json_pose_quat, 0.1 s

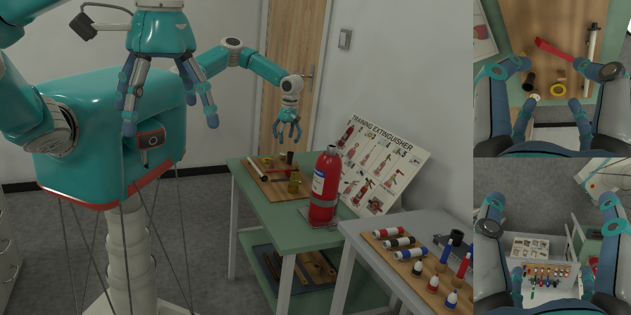R 421 -370 538, 0 0 -100, 0 100 0, 126, tips 0 -73 123, 72 0 123, 0 72 123, -72 0 123. L 377 528 178, 0 1 -100, -16 -99 -1, 67, tips 0 41 123, 41 0 123, 0 -40 123, -40 0 123. Base. Camera 682 -753 683, -34 84 -42, 92 39 4
{"right": {"position": [0.421, -0.370, 0.538], "rotation": [0.001, 0.000, -1.000, 0.000], "gripper": 0.126, "thumb": [0.000, -0.073, 0.123], "index": [0.072, 0.000, 0.123], "middle": [0.000, 0.072, 0.123], "ring": [-0.072, 0.000, 0.123]}, "left": {"position": [0.377, 0.528, 0.178], "rotation": [0.003, -0.997, 0.082, 0.000], "gripper": 0.067, "thumb": [0.000, 0.041, 0.123], "index": [0.041, 0.000, 0.123], "middle": [0.000, -0.040, 0.123], "ring": [-0.040, 0.000, 0.123]}, "base": [0.000, 0.000, 0.000]}

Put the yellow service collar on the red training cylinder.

{"right": {"rotation": [0.000, 0.000, -1.000, 0.000]}, "left": {"position": [0.347, 0.560, 0.144], "rotation": [0.003, -0.998, 0.069, 0.000], "thumb": [0.000, 0.041, 0.124], "middle": [0.000, -0.040, 0.124], "ring": [-0.041, 0.000, 0.123]}}
